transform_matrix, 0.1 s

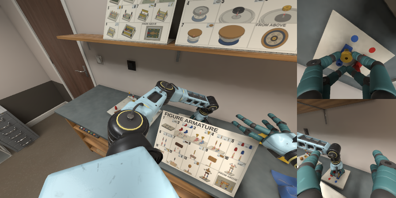R 566 205 337, 26 96 -8, 97 -26 0, 112, tips 19 -66 131, 19 66 131, -19 66 131, -19 -66 131. L 552 427 66, 3 19 -98, -100 9 -2, 20, tips 19 18 131, 19 -18 130, -19 -6 129, -19 6 129. Base. Head 72 38. Camera 81 83 656, 23 75 -62, 95 -30 0
right matrix: 0.022 0.966 0.258 0.566 0.074 -0.259 0.963 0.205 0.997 -0.002 -0.077 0.337; gripper: 0.112; thumb: 0.019 -0.066 0.131; index: 0.019 0.066 0.131; middle: -0.019 0.066 0.131; ring: -0.019 -0.066 0.131
left matrix: -0.086 -0.996 0.033 0.552 -0.977 0.091 0.193 0.427 -0.195 -0.015 -0.981 0.066; gripper: 0.020; thumb: 0.019 0.018 0.131; index: 0.019 -0.018 0.130; middle: -0.019 -0.006 0.129; ring: -0.019 0.006 0.129
base: 0.000 0.000 0.000
head: 1.264 0.668

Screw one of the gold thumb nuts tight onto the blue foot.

right matrix: 0.022 0.966 0.258 0.566 0.075 -0.259 0.963 0.206 0.997 -0.002 -0.078 0.337
left matrix: -0.085 -0.996 0.033 0.552 -0.977 0.090 0.194 0.431 -0.196 -0.016 -0.980 0.066; gripper: 0.025; thumb: 0.019 0.022 0.131; index: 0.019 -0.022 0.130; middle: -0.019 -0.014 0.130; ring: -0.019 0.014 0.130
